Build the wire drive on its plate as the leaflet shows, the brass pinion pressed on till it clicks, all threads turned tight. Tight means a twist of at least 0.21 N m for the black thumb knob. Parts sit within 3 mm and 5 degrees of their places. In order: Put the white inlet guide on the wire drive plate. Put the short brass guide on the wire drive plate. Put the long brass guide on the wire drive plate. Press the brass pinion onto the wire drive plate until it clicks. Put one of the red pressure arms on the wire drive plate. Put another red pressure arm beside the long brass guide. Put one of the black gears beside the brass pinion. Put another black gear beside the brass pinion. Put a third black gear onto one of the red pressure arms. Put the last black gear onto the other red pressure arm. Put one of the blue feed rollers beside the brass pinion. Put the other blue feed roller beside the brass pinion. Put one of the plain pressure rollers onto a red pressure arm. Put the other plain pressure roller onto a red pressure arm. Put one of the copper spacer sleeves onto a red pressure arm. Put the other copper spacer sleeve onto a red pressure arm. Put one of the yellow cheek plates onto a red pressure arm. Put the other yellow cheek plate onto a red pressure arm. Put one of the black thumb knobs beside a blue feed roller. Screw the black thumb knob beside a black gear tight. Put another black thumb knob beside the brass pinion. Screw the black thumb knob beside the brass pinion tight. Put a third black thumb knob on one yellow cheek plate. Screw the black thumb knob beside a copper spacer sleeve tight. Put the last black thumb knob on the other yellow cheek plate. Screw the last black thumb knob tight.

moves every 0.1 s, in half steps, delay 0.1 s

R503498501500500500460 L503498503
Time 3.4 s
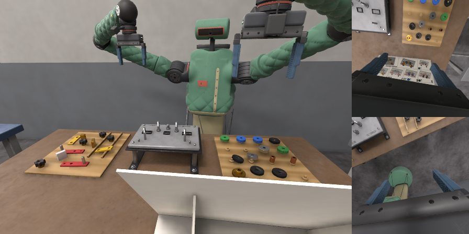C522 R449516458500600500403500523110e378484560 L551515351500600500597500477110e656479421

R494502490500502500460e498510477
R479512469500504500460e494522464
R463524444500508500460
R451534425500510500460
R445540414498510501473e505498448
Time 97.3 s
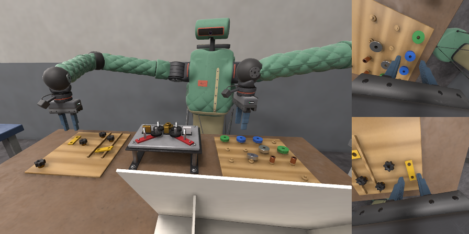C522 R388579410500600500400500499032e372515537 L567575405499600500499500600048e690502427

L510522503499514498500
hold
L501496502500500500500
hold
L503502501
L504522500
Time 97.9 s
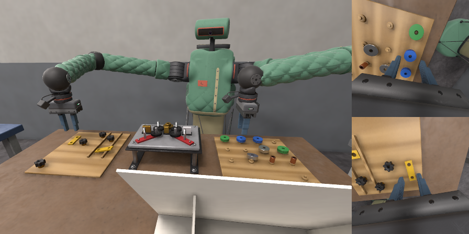C522 R388579410500600500400500499032e372515536 L569579405500600500509500600048e692506427

L504542500
L503546501e489520487
L503536503e487514490
L503516501
hold
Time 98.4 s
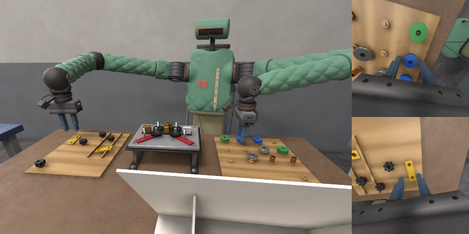C522 R388579410500600500400500499032e372515537 L569589405500600500509500600048e692510426

L501498502
L501498504500500500460
L503498501500500500460
L503498501500500500460
L503498501500500500490
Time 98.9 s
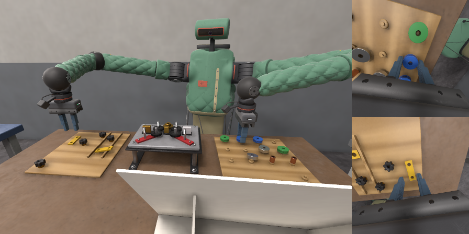C522 R388579410500600500400500499032e372515537 L569589405500600500509500600037e692510426

L503498501500500500490
L503498501500500500490
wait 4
L503472501
L501446502
L494426502
L481420501e476466494
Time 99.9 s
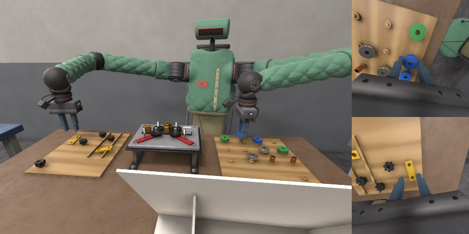C522 R388579410500600500400500499032e372515537 L569582405500600500509500600037e692508427

L453420495e450458481
L426430493e420460467
L406444490e402466459
L397456489e395474458
L392464489e390478460
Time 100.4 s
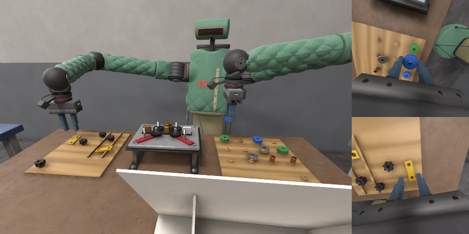C522 R387579410500600500400500499032e372515536 L550564403501600500509500600037e678497422

L392468489e387482463
L390472489e382488467
L389478490e381496470
L388482488e378498475
L386484489e378500479
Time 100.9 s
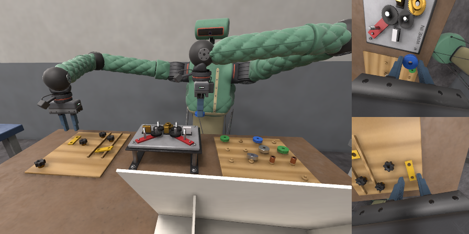C522 R388579410500600500400500499032e372515537 L517557399501600500509500600037e642490413

L386488489e376504485
L390492489e380510489
L395496490e383516492
L410502490e395522494
L439516492e423524496
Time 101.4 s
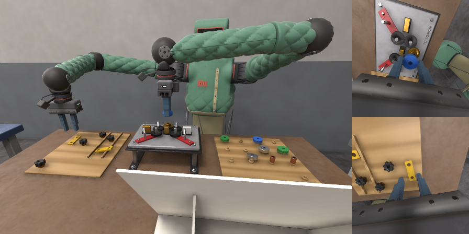C522 R388579410500600500400500499032e372515537 L487556396501600500509499600037e613491411

L473524496
L495516498
hold
L503498503
hold
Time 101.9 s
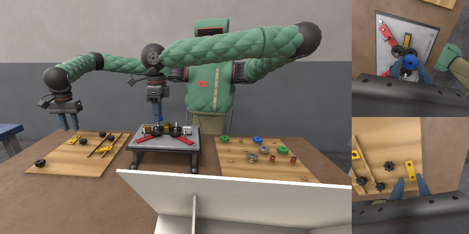C522 R388579410500600500400500499032e372515537 L483560395500600500509500600037e609493410

hold
hold
L503498501
L503502501
L503506501
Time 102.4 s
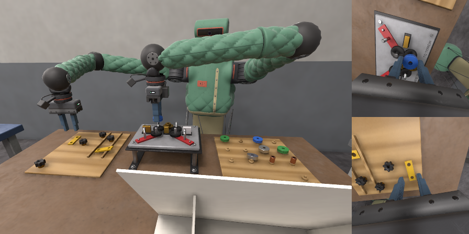C522 R388579410500600500400500499032e372515537 L483561395500600500509500600037e609493410

L503508501
L503508501
L501506504
L501508504
L503508501
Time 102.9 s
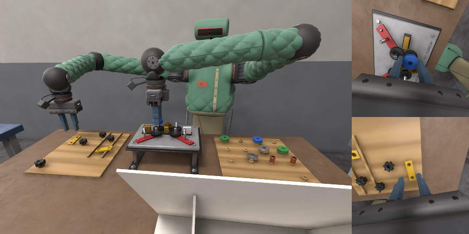C522 R388579410500600500400500499032e372515537 L483564395500600500509500600037e608495410

L503508501
L503506501
L503508503
L503508503
L503508501
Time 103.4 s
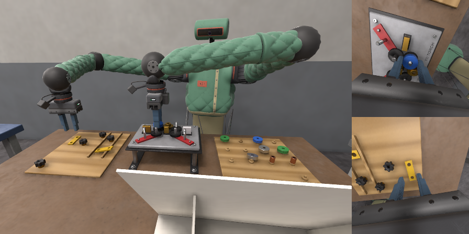C522 R388579410500600500400500499032e372515537 L483567395500600500509500600037e608496409

L503508501
L503504501
hold
hold
L503500501500500500510
L503500501500500500507
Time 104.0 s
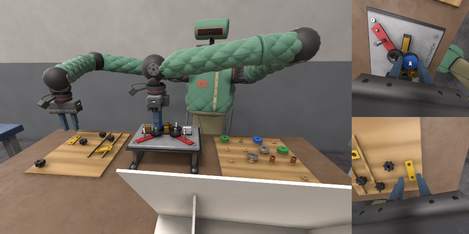C522 R388579410500600500400500499032e372515537 L483569395500600500509500600037e608497409

hold
hold
L501482504
L501458504
L514444503499500503504
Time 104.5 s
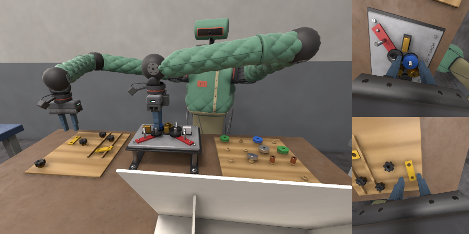C522 R388579410500600500400500499032e372515537 L483566395500600500509500600044e608496409

L534442504
L561456506500500500500e542484503
L586476507e563490501
L604492508e584502499
L616500510e595510501
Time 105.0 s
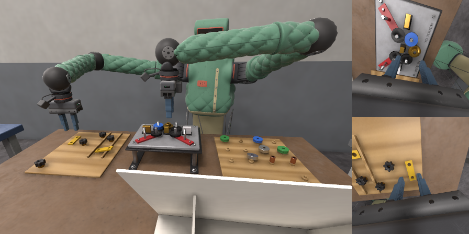C522 R388579410500600500400500499032e372514536 L501557397500600499509501600048e627490411

L617502512e599512506
L620504511e603514511
L620508511e600516514
L620510511e600520519
L620512511e601524522
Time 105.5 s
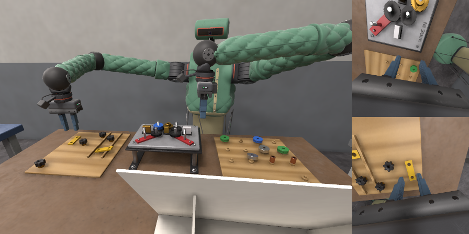C522 R388579410500600500400500499032e372515537 L532559399499600499509501600048e658492416

L620514511e601528527
L618516511e598528530
L618520511e598534535
L616524510e595534540
L614530511e588536543
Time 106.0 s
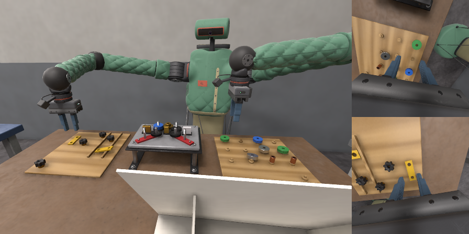C522 R388579410500600500400500499032e372514537 L560564402499600499509501600048e682497424

L607538509e583540542
L594544510e571544539
L574548507e550540528
L545546504e526534511
L522536502e509520501
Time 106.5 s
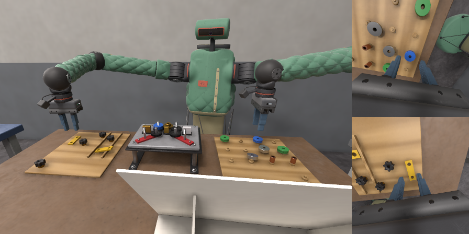C522 R388579411500600500400500499032e372515537 L584575403500600500509501600048e705507436

hold
L503500503
hold
hold
L503520501
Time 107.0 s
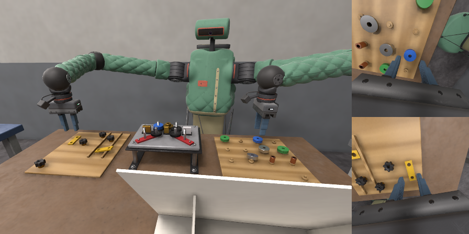C522 R388579410500600500400500499032e372515536 L586579404500600500509500600048e707510438

L502542499
L503548501
L503538501500500500500
L501522504
hold
